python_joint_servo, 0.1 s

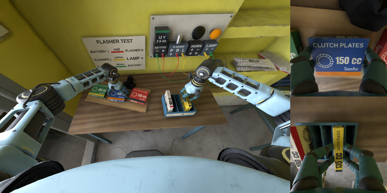R joints 54 65 -62 112 -106 90 -47, 432 -284 118, 0 0 -100, 1 -100 0, 15, tips 19 -15 129, 19 16 129, -19 16 129, -19 -15 130. L joints 70 26 -88 64 -104 75 -63, 558 168 26, 0 0 -100, -22 -98 0, 112, tips 19 69 129, 19 -70 129, -19 -70 129, -19 69 129. Torso joints 731. Base. Head -4 56. Camera 124 -6 618, 55 -3 -83, -6 -100 0
right.servo_j([0.936, 1.132, -1.088, 1.955, -1.846, 1.566, -0.821])
right.gripper.move(0.015)
right.move_thumb(0.019, -0.015, 0.129)
right.move_index(0.019, 0.016, 0.129)
right.move_middle(-0.019, 0.016, 0.129)
right.move_ring(-0.019, -0.015, 0.130)
left.servo_j([1.215, 0.462, -1.540, 1.122, -1.806, 1.316, -1.104])
left.gripper.move(0.112)
left.move_thumb(0.019, 0.069, 0.129)
left.move_index(0.019, -0.070, 0.129)
left.move_middle(-0.019, -0.070, 0.129)
left.move_ring(-0.019, 0.069, 0.129)
torso.move(0.731)
base.move(0.000, 0.000, 0.000)
head.move(-0.062, 0.982)

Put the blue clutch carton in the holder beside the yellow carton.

right.servo_j([0.931, 1.131, -1.091, 1.954, -1.853, 1.558, -0.821])
right.gripper.move(0.000)
right.move_thumb(0.019, 0.006, 0.119)
right.move_index(0.019, -0.019, 0.107)
right.move_middle(-0.019, -0.018, 0.108)
right.move_ring(-0.019, 0.022, 0.105)
left.servo_j([1.212, 0.460, -1.541, 1.116, -1.807, 1.313, -1.106])
left.gripper.move(0.108)
left.move_thumb(0.019, 0.035, 0.135)
left.move_index(0.019, -0.019, 0.134)
left.move_middle(-0.019, -0.020, 0.134)
left.move_ring(-0.019, 0.021, 0.133)
head.move(-0.061, 0.980)
